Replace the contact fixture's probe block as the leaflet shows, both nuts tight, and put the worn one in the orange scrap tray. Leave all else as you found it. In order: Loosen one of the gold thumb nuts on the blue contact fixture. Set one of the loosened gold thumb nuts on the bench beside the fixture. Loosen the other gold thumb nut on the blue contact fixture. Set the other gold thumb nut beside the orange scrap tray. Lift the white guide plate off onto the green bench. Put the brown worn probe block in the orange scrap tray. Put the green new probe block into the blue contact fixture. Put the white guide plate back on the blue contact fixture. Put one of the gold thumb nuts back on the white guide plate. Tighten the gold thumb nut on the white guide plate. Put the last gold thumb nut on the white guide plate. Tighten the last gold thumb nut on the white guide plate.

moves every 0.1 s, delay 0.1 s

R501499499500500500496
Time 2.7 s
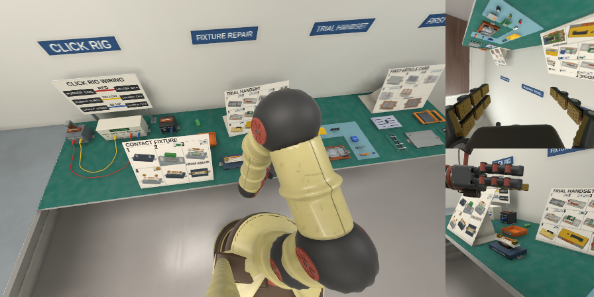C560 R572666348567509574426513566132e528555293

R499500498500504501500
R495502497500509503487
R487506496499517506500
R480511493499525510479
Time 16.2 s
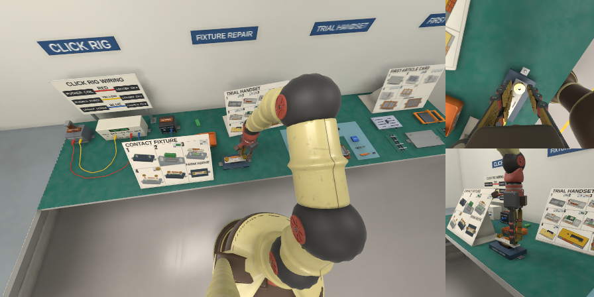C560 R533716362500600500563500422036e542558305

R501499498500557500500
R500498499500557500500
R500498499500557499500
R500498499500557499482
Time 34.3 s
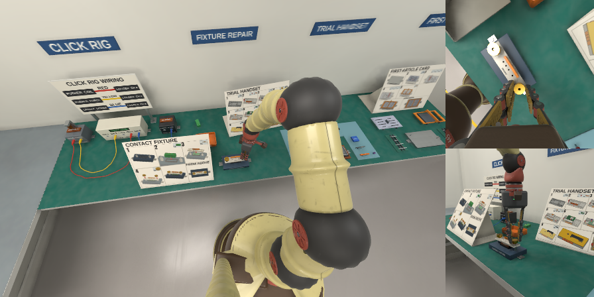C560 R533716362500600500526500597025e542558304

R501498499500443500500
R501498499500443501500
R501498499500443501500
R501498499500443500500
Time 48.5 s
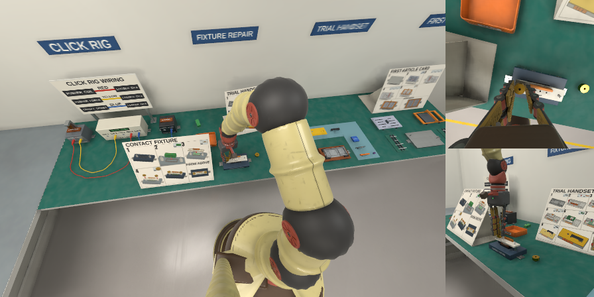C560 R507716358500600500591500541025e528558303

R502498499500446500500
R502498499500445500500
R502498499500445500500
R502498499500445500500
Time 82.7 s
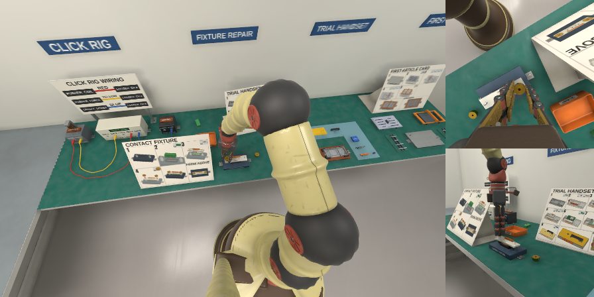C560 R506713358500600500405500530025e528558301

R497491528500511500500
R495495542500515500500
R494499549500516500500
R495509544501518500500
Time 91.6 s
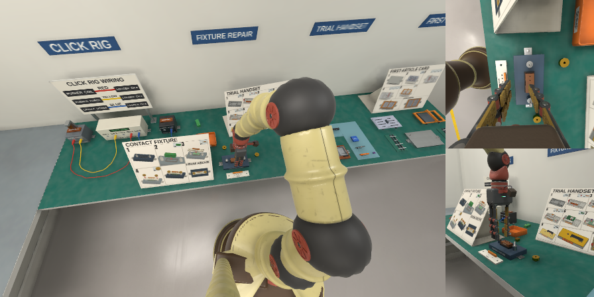C560 R521714356500600500485500599043e535555299

R499518511
R500516501
R501511498
R501506499
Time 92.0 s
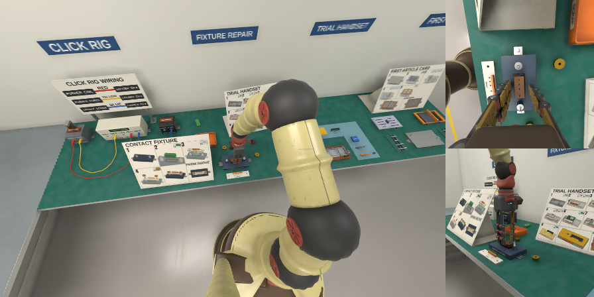C560 R520720360500600499485501599043e534561306

R501503499
hold
R500499499
R500498499500500500473
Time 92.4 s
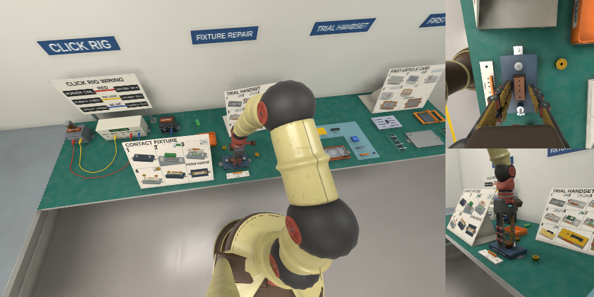C560 R520723360500600500485500599043e534563307

hold
hold
hold
hold
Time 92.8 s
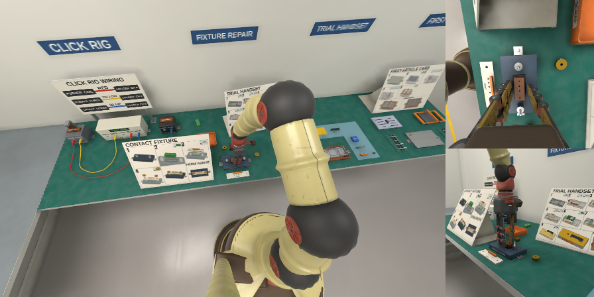C560 R520723360500600500485500599034e534563307

hold
hold
hold
hold
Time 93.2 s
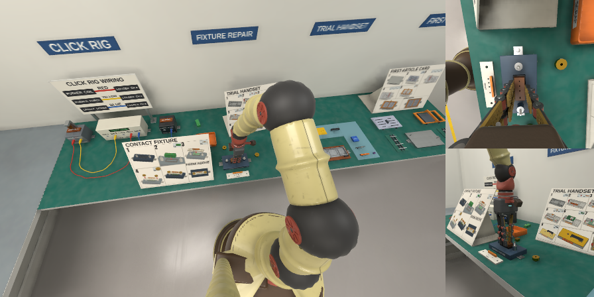C560 R520723360500600500485500599023e534563307

hold
R501489500500500500504
R500479501
R496466508500501500500
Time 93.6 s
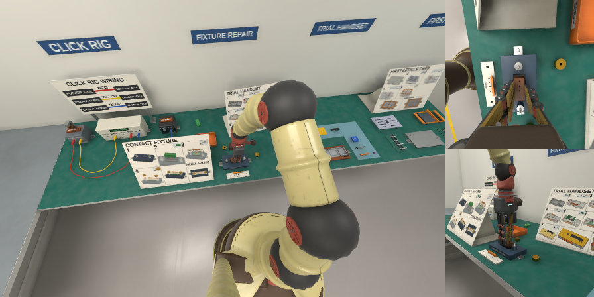C560 R520720360500600500485500599023e534562306

R492460515500502500500
R485464528500502500500
R480473538500502500500
R476480544
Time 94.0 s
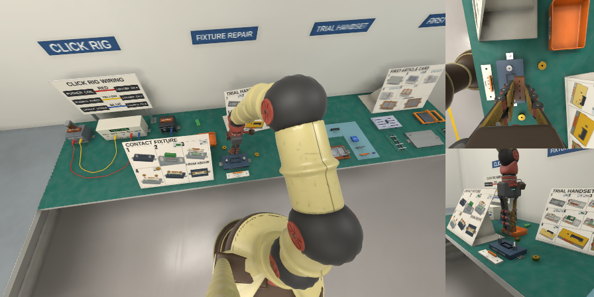C560 R515706370500600500487500599023e534556303

R474483545500501501500
R472485542
R468489538
R462497532501499500500
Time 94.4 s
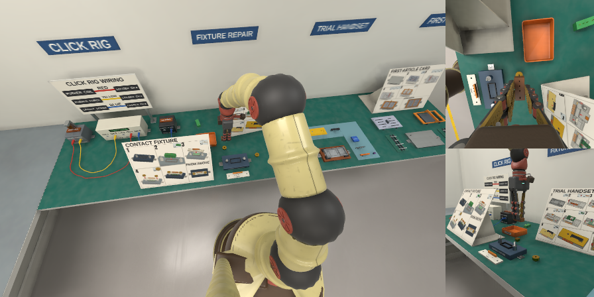C560 R503700387500600499488501599023e529561309

R457506525501498500500
R455516517501497500500
R457522510501497501500
R466526505
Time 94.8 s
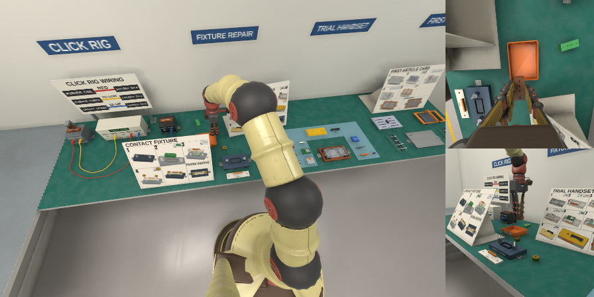C560 R485704397501600499485501599023e520571317

R476526502
R488522500
R496516499
R500508499
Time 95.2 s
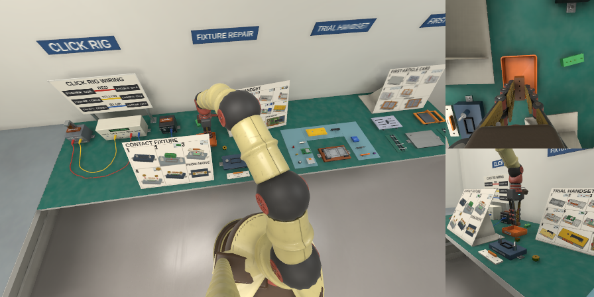C560 R477714398500600499484501599023e513581321

R501503499
R501500499
hold
hold
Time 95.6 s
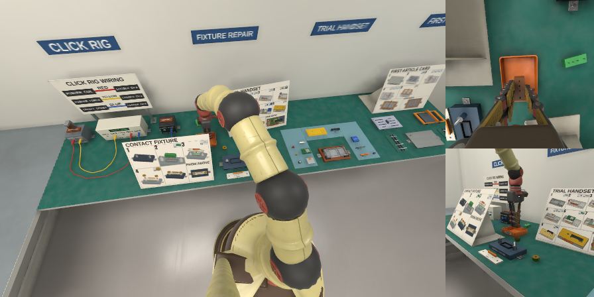C560 R476717398500600500485500599023e512583322

hold
R501509498
R500520498
R500523498
R500516500
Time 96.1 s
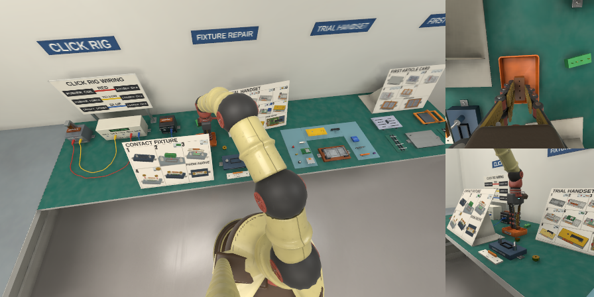C560 R476722398500600499485501599023e511586324

R501508499
R502503498
hold
R501499499
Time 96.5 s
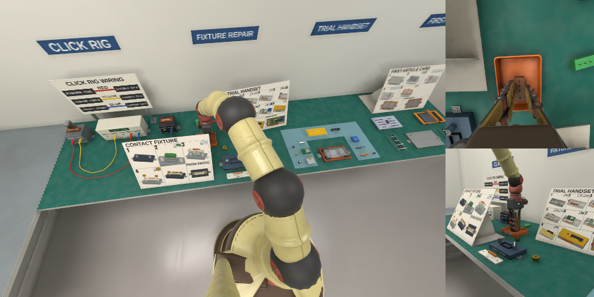C560 R476727398500600500484500599023e511589324

Re497502506
hold
hold
R501499499500500500516
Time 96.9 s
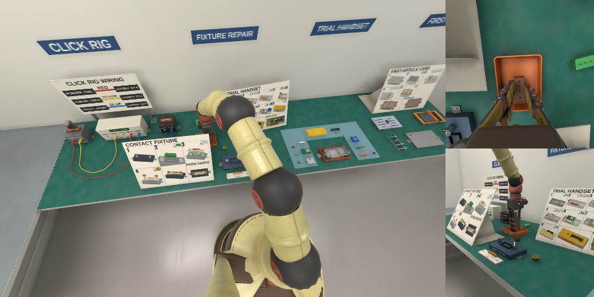C560 R476727398500600500485500599023e511589325

hold
hold
hold
hold
hold
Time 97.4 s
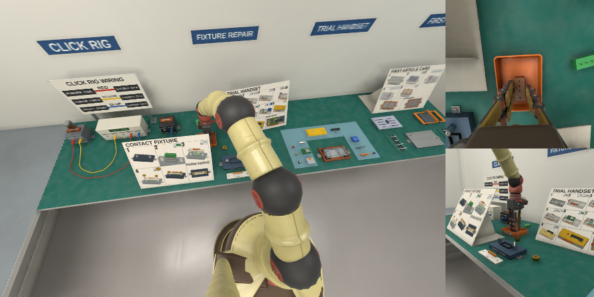C560 R476728398500600500485500599031e511589325

hold
hold
R501495498
R501486499501501500500
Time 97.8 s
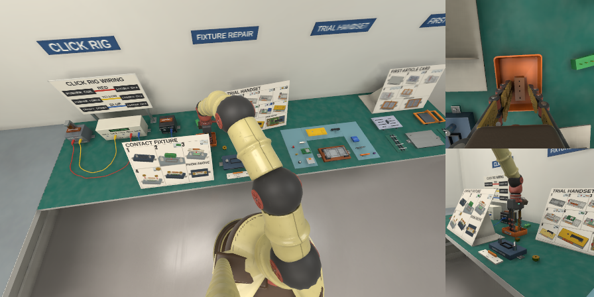C560 R476727398500600500485500599039e511589325

R500477499501504500500
R499476501500516500500
R497482502499528500503
R493488508500535500500
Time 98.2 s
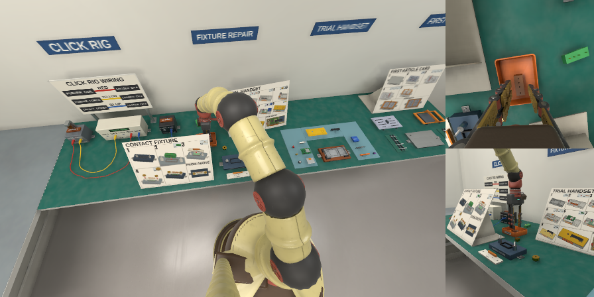C560 R476720399500600500500500600039e511584323

R489492512500538500505
R486494516500538500500
R485496517500538500507
R484497518500538500500
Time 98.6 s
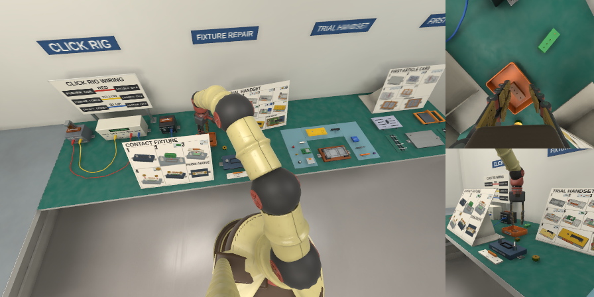C560 R471717404500600500546500589044e510587325

R485498517500537500500
R487498514501532500500
R490498511501526500500
R494497507501518500500
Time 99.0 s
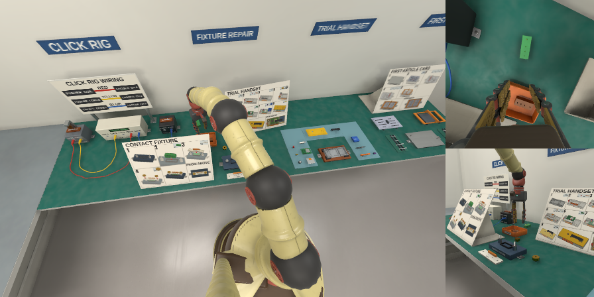C561 R464717411500600500587500550047e507595328

R497498504500510501500
R499498501500504501500
hold
R501498498501500500500
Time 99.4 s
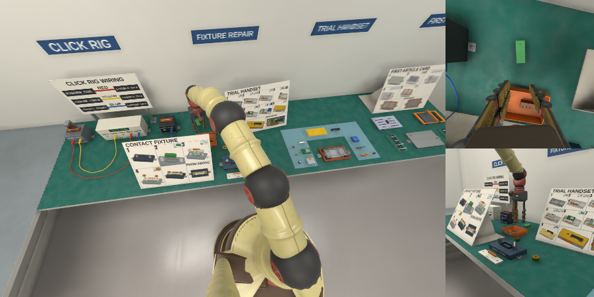C561 R463717413500600500593500538047e506598329

R501498498
hold
hold
B504502500
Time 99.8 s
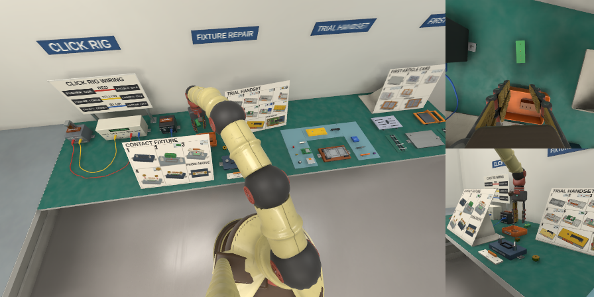C560 R463717413500600500593500538047e506598329

B512506500
B520510500
B526512500
B529514500
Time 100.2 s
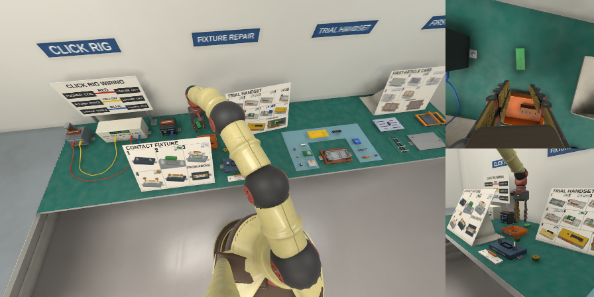C560 R462717414500600500593500538047e506598329

B530514500
B528513500
B523511501
B516508500
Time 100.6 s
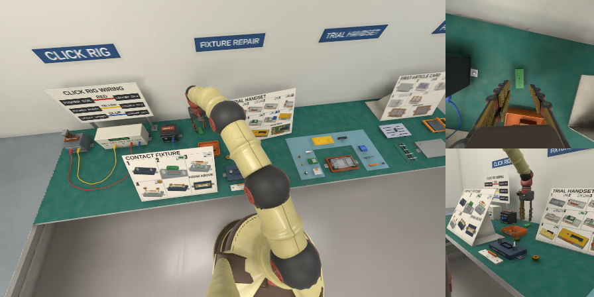C561 R463717413500600500593500538047e506597327

B508504500
hold
hold
hold
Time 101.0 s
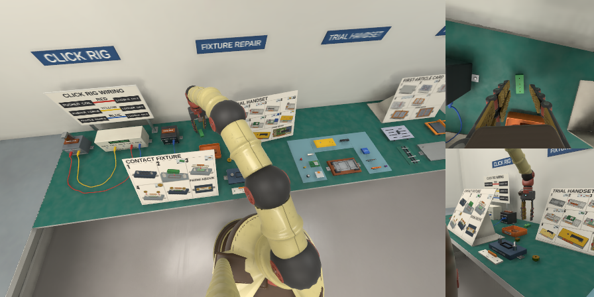C561 R463717412500600500593500538047e506597328

hold
hold
hold
hold
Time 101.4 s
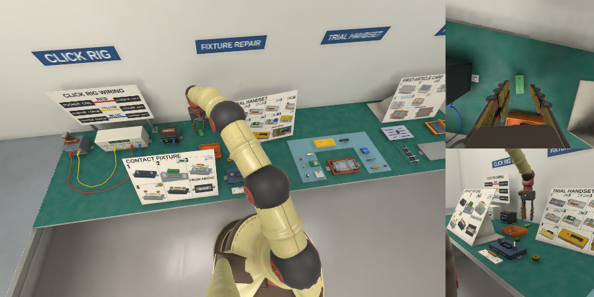C561 R463717413500600500593500538047e506598329

hold
R501506498500500500497
R502515497500500500494
R502521497
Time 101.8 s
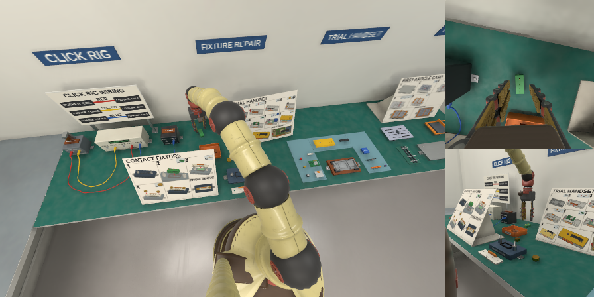C560 R463718413500600500593500538047e505598329

R502517498
R502512498
R501507498500500500496
R501503498
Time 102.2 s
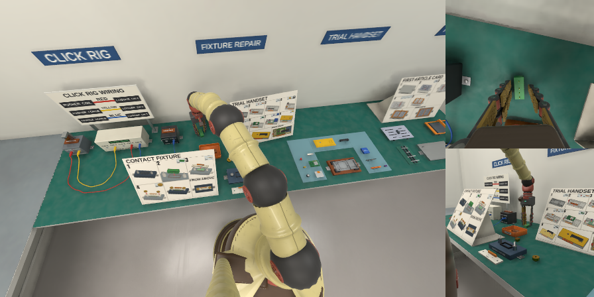C561 R463726413500600500593500538041e505603330

R501501498
hold
R501498499
R501498499500500500478
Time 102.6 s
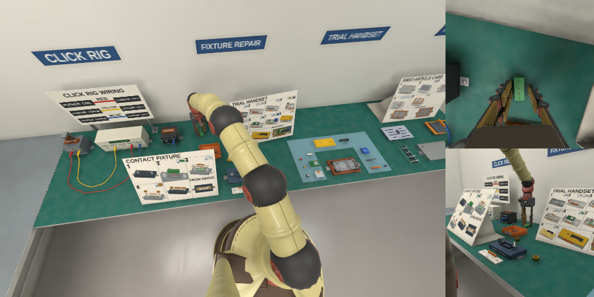C561 R463728413500600500593500538038e505604331

hold
hold
hold
hold
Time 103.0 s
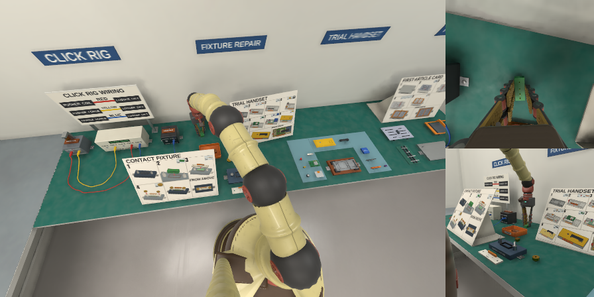C561 R463728413500600500593500538024e505604331

hold
hold
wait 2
R501497499501500501504
R501497498
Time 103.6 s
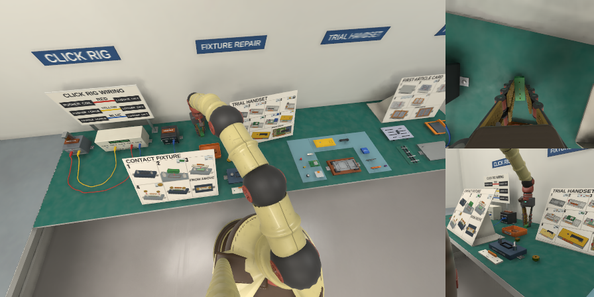C561 R463728413500600500593500538023e505604331

R501497498500500500500
hold
hold
hold
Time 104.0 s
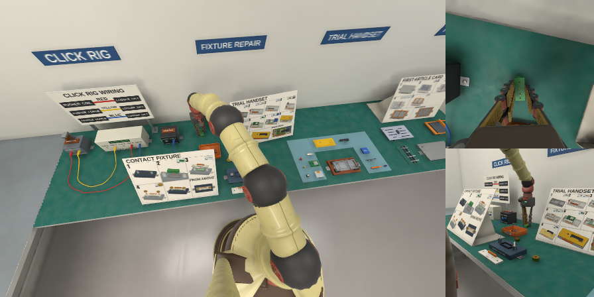C560 R463728413500600500593500538023e505604331

hold
hold
R501482498500505500500
R503467497500510500500
R508452493501515500500
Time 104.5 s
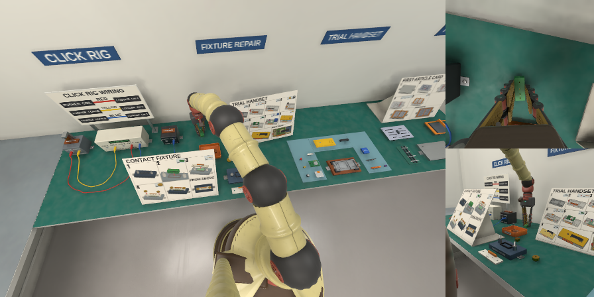C561 R463726412500600500593500535023e505602330

R516451484500519500500
R524455476500522500500
R531464469499523500500
R536473465499523500500
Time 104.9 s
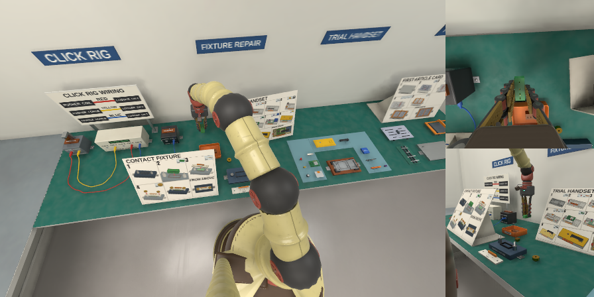C561 R469708407500600501599500510023e510584323

R539478464498524499500
R541483463498524499500
R542485463499524499500
R543488462499525500500
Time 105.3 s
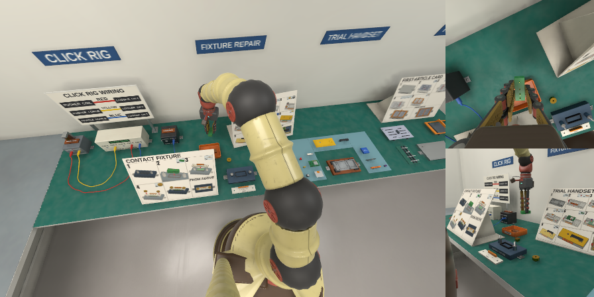C560 R482699395499600501598501480023e519567313

R543490462499525500500
R544492462499526499500
R544493463499526499500
R543496462499526499500
